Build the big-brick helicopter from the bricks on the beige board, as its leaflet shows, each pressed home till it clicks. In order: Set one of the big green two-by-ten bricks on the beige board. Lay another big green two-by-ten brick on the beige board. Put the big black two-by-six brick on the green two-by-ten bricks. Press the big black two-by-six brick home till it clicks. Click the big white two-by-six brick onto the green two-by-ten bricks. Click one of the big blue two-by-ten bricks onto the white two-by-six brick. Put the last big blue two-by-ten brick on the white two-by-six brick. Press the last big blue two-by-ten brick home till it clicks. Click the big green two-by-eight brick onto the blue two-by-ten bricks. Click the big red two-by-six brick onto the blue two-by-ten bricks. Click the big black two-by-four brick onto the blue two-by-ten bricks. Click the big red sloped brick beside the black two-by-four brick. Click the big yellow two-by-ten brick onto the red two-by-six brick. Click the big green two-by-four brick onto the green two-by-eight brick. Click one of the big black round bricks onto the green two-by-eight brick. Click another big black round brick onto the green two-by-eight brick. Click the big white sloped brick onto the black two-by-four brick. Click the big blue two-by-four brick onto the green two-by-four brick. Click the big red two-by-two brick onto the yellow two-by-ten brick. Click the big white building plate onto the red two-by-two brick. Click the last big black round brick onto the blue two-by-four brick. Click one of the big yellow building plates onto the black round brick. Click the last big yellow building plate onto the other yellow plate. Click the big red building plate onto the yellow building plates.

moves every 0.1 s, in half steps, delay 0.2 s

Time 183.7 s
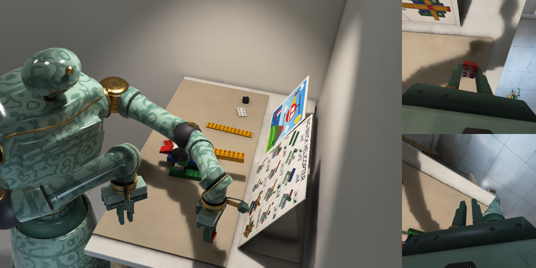C537 R469733458500600500407500463013e406693427 L526749465500600500463500407031e505711532

R580500587499578497500 L503438515502496501500
R573498579501570498500 L501474510
R553500557501552498500 L500492504
R533500536499532497500
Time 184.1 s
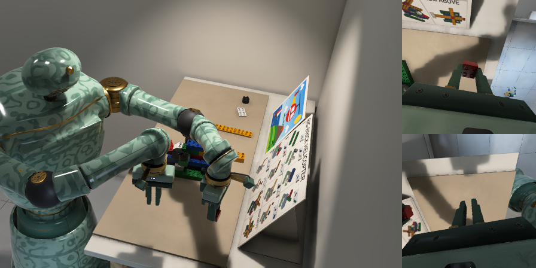C537 R486733476499600500402499519013e422694447 L527735468500600500466500406031e506702534

R515498518499516497500
hold
hold
hold
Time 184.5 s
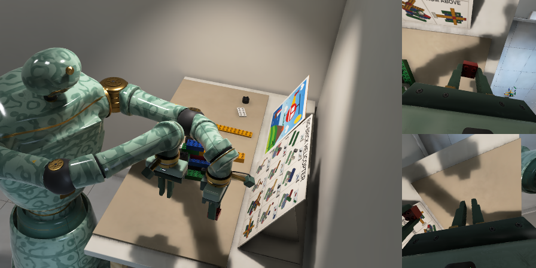C537 R491733481500600500406500534013e426694454 L527735468500600500466500406031e506702534

hold
hold
B498505502
B494513507
B489522513
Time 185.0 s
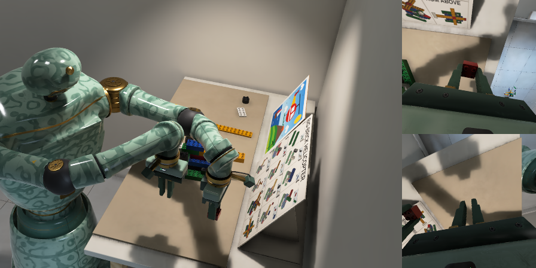C537 R491733481500600500406500534013e426694455 L527735469500600500466500406031e507702535

B485530518
B482537521
B480541524
B479544525
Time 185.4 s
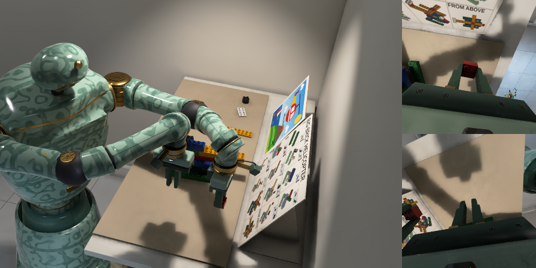C537 R497733498500600500405500530013e435694471 L534735487500600500470500405031e512702556

B478545526
B479543525
B481539523
B484533519
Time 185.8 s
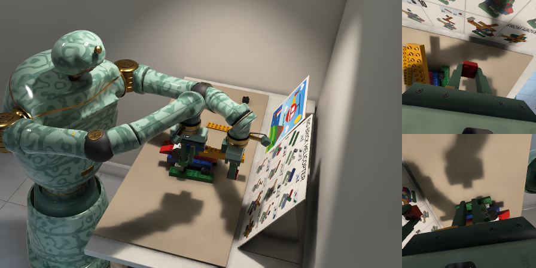C537 R507733529500600500403500522013e447694497 L545735521500600500478500403031e517702587

B487526515
B492518510
B496509505
hold
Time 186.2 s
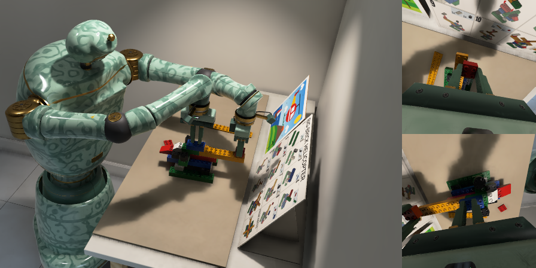C537 R512733550500600500401500517013e454694513 L550735544500600500483500401031e519702606

hold
hold
hold
L500506500
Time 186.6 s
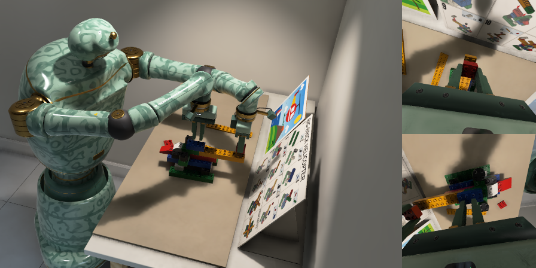C537 R513733552500600500401500517013e454694514 L551735546500600500483500401031e519702607

L502512496
L503508499
hold
hold
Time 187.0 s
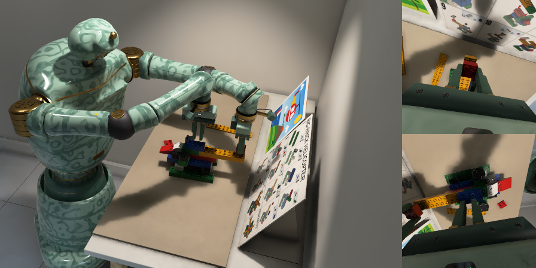C537 R513733552500600500401500517013e454694514 L551737546500600500483500401031e519703606

hold
hold
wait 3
R501514498
R502528496
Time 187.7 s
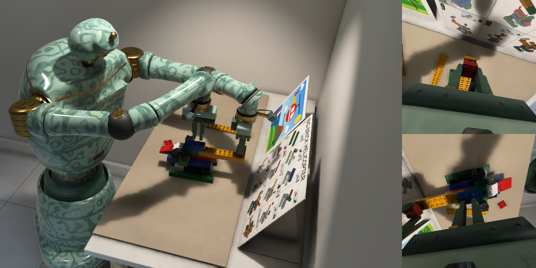C537 R513733552500600500401500517013e454694513 L551737546500600500483500401031e519703606

R501526498
R500518500
R499516502499500502500
R500520500
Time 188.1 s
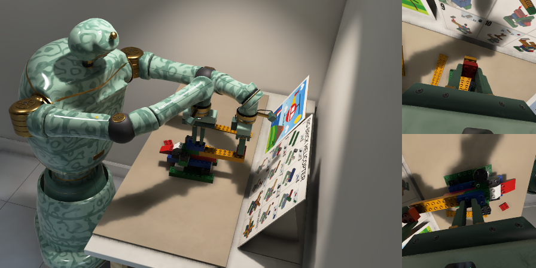C537 R513737552500600500401500517013e454697513 L551737546500600500483500401031e519703606

R500522500
hold
hold
hold
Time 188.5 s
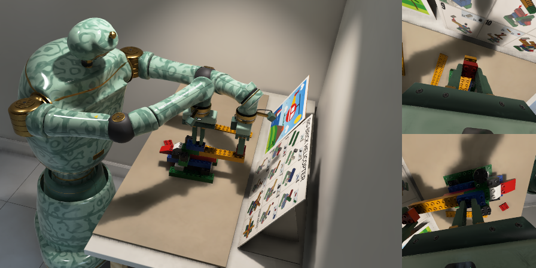C537 R513738552499600500401499517013e454697513 L551737546500600500483500401031e519703606

hold
hold
hold
L502500501
L504502500
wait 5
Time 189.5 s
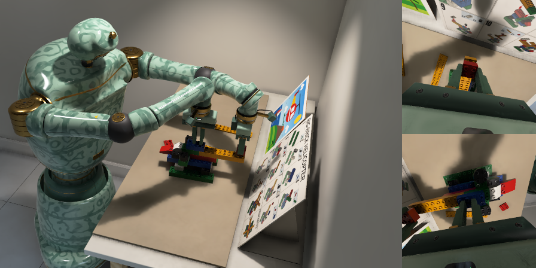C537 R513738552499600500401499517013e454697513 L551737546500600500483500401031e519704606

hold
L501506498498500499500
L501512498
L503514499
L501510498
L500508500
hold
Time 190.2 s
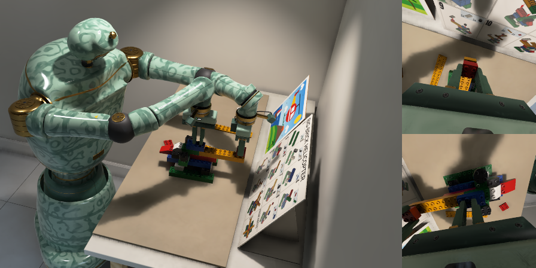C537 R513738552499600500401499517013e454697513 L551739546500600500483500401031e519705607

hold
L501504498
L501508498
L502510501
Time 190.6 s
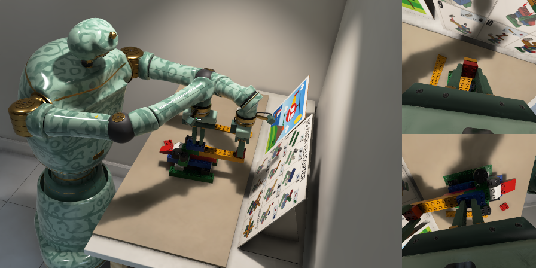C537 R513738552499600500401499517013e454697513 L551740546501600499483500401031e519706607

L502514501501500503500
L500518500
L500516500
hold
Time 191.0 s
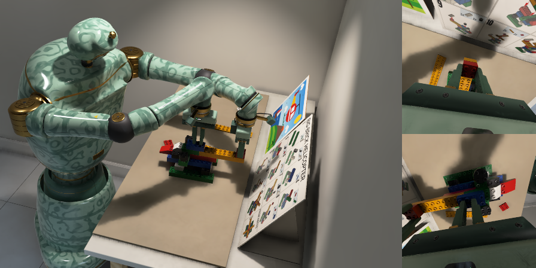C537 R513738552499600500401499517013e454697513 L551741546500600499484499401031e519706607

hold
L500508500
L502504501500500500510
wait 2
L501498498
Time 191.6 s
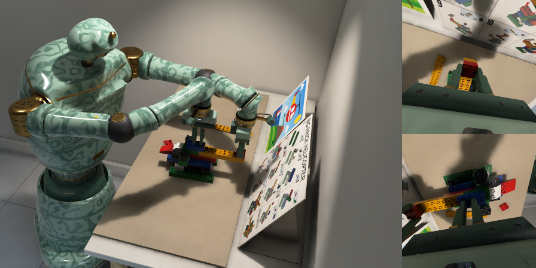C537 R513738552499600500401499517013e454697513 L551741546500600500484500401041e519707607

hold
hold
hold
L502496501
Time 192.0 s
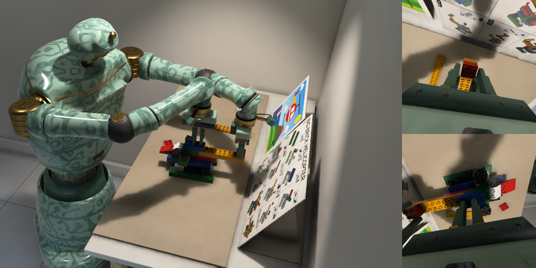C537 R513738552499600500401499517013e454697513 L551741546500600500484500401041e519706607

L500488500
L500478500
L502472501
L504470514500498500500
L506470531500498500534
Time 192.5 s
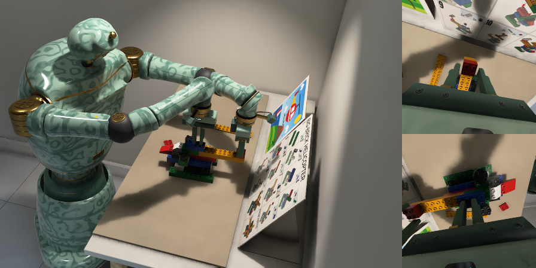C537 R513738552499600500401499517013e454697513 L551738546500600500484500401041e519703607

L509474559500496500500
L511480584502494501500
L512488602501492503500
L513496610501490503500e509488610
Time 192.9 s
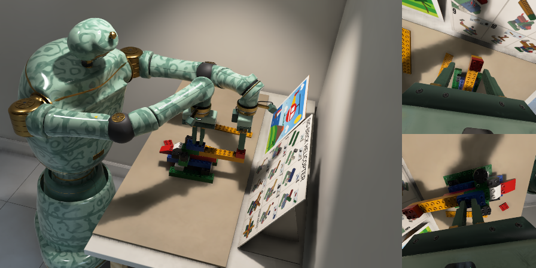C537 R513738552499600500401499517013e454697513 L552731555501600499486500401075e522700619

L513502614502490501500
L513506614502492501500
L515512615499492502500
L515522615499490502500
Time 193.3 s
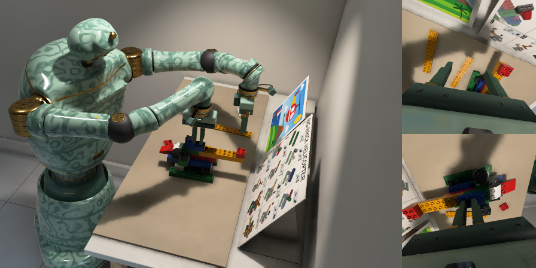C537 R513738552499600500401499517013e454697513 L555730579501600500493500400075e522699642

L513534614501490503500
L514544612502492501500
L516550613502492501500
L516552613502490501500
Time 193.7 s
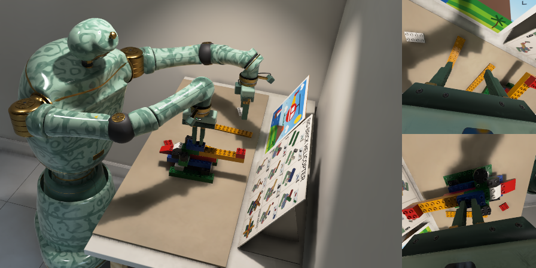C537 R513738552499600500401499517013e454697513 L557736605500600499500499400075e517704663

L514552612502490501500
L512552611500492500500
L511546604500492500500
L511538593502494501500
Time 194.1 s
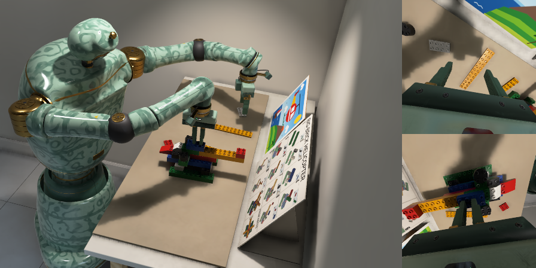C537 R513738552499600500401499517013e454697513 L560747630500600500507500400075e507709679

L509528567502496501500
L506520540500496500500
L504510518
hold
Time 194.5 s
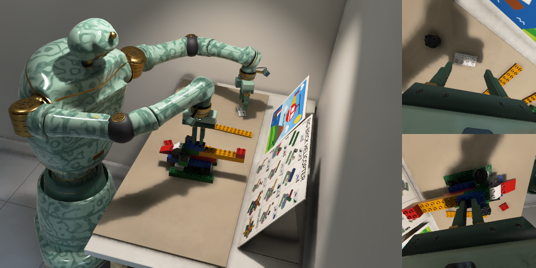C537 R513738552499600500401499517013e454697513 L562754648500600500511500401075e501708686

hold
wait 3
L501502498
hold
L501502498
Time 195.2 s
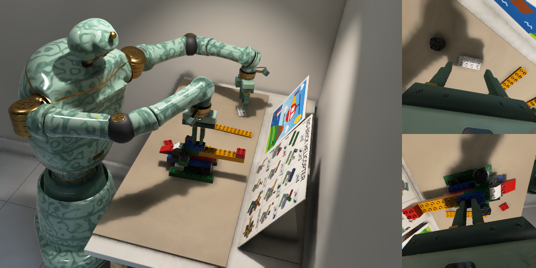C537 R513738552499600500401499517013e454697513 L562755649500600500511500401075e501708687

hold
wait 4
L501510498
L502520496
L502530496
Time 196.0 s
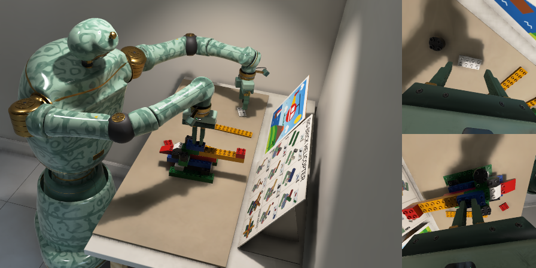C537 R513738552499600500401499517013e454697513 L562756649500600500511500401075e501708687

L499534497500498500500
L500534500
L500532500
L501524498
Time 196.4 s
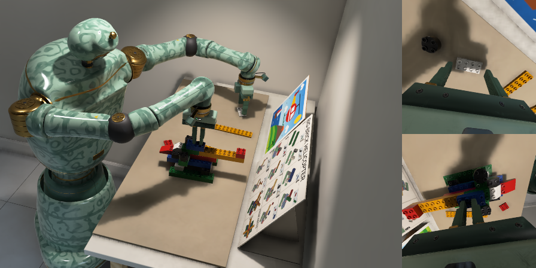C537 R513738552499600500401499517013e454697513 L562763648500600500512500401075e501710687

L501514498
hold
L502502501
L502502501500500500460
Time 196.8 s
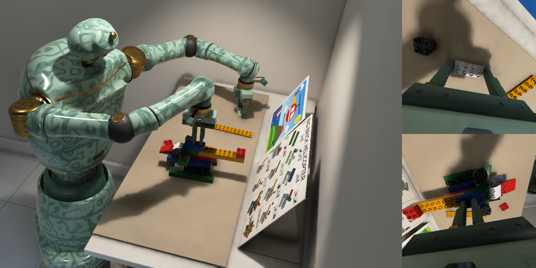C537 R513738552499600500401499517013e454697513 L562766648500600500512500401075e501710687

L501502498500500500460
L501500498500500500460
L501500498500500500490
L502500501500500500490
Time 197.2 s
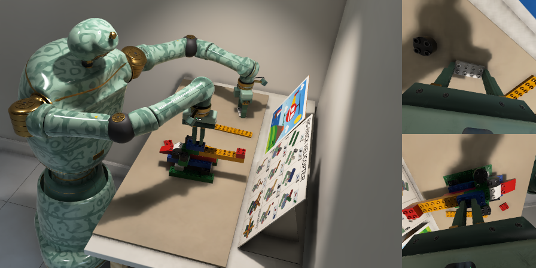C537 R513738552499600500401499517013e454697513 L562766648500600500512500401063e501710687

L502502501500500500490
hold
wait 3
L501494498
L501488498
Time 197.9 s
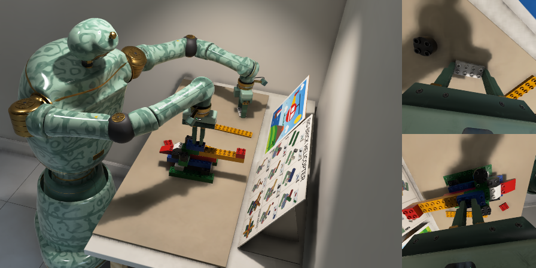C537 R513738552499600500401499517013e454697513 L562766648500600500512500401063e501710687

L502478496
L500468488502502501500
L496460466501504503500
L495452438499504502500
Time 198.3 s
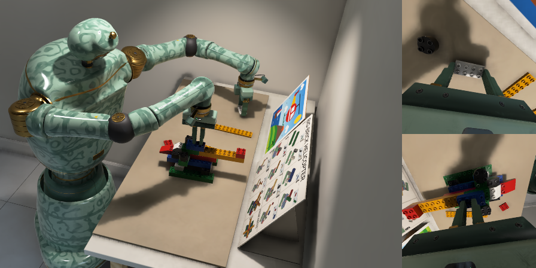C537 R513738552499600500401499517013e454697513 L562761647500600500512500401063e501710686

L493448409500506500500
L490446392502510501500
L488444384502510501500
L488444380500508500500
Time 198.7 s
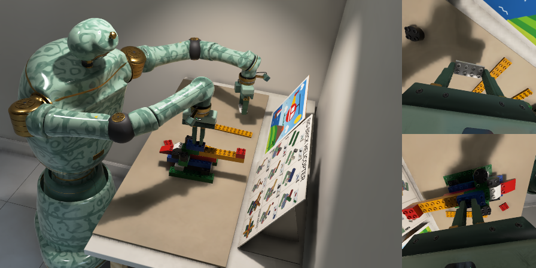C537 R513738552499600500401499517013e454697513 L560750629500600500507500400063e509710677

L490448381500510500500
L489452382500510500500
L489460382498510499500
L489466382498510499500
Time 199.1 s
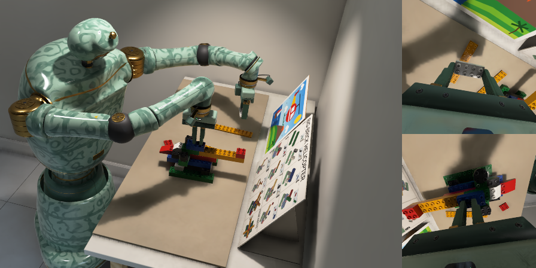C537 R513738552499600500401499517013e454697513 L557738602500600501499501400063e519706658

L489478382500508500500
L487488381500508500500
L487496381498510499500
L489500382498510499500
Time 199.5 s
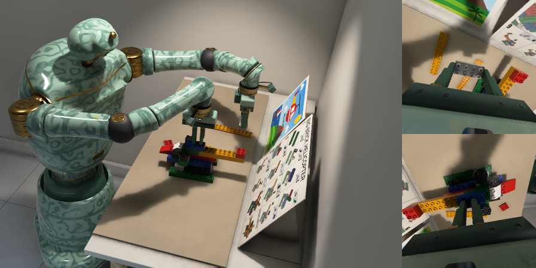C537 R513738552499600500401499517013e454697513 L554732576500600501493501400063e523701636

L491506388498508499500
L491510399498508499500
L495512426498506499500
L499512456498504499500
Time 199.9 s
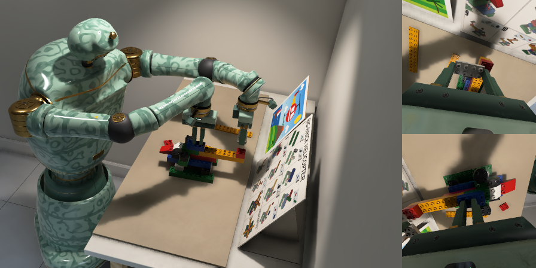C537 R513738552499600500401499517013e454697513 L552733552500600501486501401063e520700612

L502510480
hold
hold
hold
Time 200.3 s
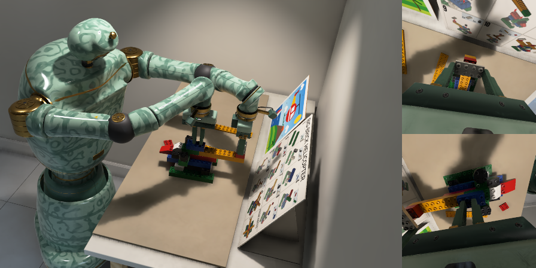C537 R513738552499600500401499517013e454697513 L551734546500600500484500401063e519700606

hold
hold
L502502501
hold
L502500501
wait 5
L501508498
L501514498
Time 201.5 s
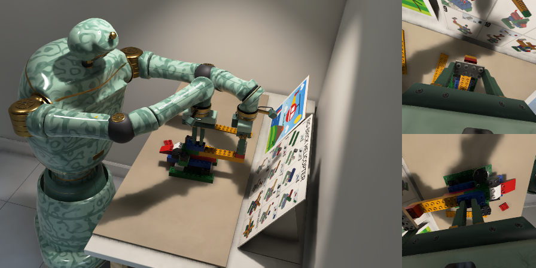C537 R513738552499600500401499517013e454697513 L552734546500600500484500401063e519700606

L501514498
L503512499
L502508501
L500504500
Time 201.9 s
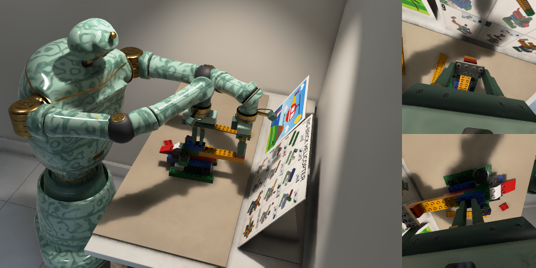C537 R513738552499600500401499517013e454697513 L552737546500600500484500401063e519702606

L500504500
L503504499
L503508499
L502512501
L502518501
L502520501501500503500
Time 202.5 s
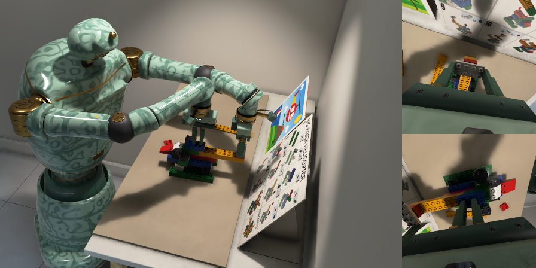C537 R513738552499600500401499517013e454697513 L552737546500600500484500401063e519703607

L502516501
hold
hold
L502510501
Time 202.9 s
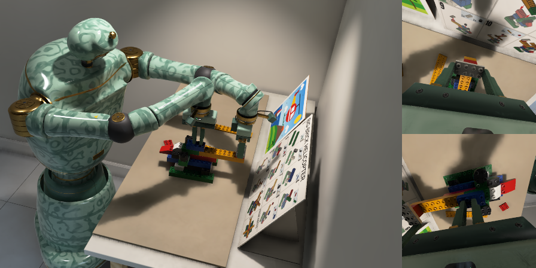C537 R513738552499600500401499517013e454697513 L552738546500600500484500401063e519703607

L502506501500500500510
hold
L503504499
L501500498
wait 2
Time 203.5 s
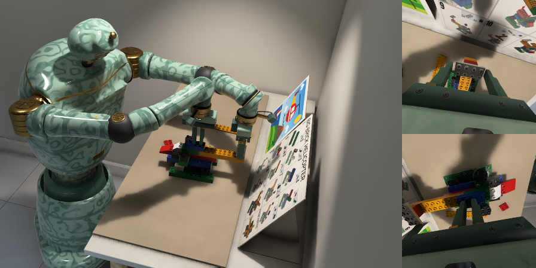C537 R513738552499600500401499517013e454697513 L552739546500600500484500401073e519703607

hold
R500506500 L502496501
R498490499 L502488501
R491474491 L500478500
R482462479 L496472503501498498500
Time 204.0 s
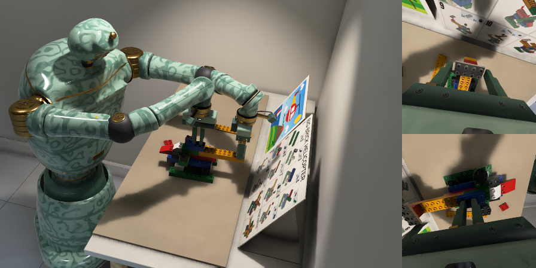C537 R513737552499600500401499517013e454696513 L552738546499600500484500401073e519703607

R468460458 L499474518501492498500
R457460438500500500537 L505478537500484500500
R446462423 L509486571499472502500
R440466415 L512494602500460500470
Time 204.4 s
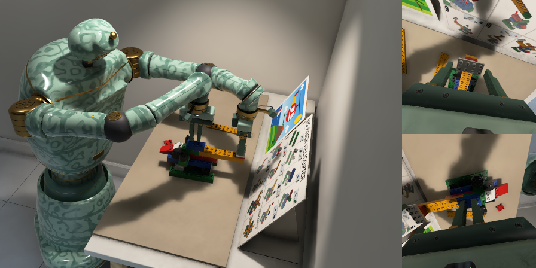C537 R508729544499600500401500517013e450691502 L552732548500600500488500401073e520699611

R436474413 L516498621500452500500
R437482411 L516500625499448502500
R438490409e439506424 L517500628501448503500
R439496412e435508431 L516500629501448503500
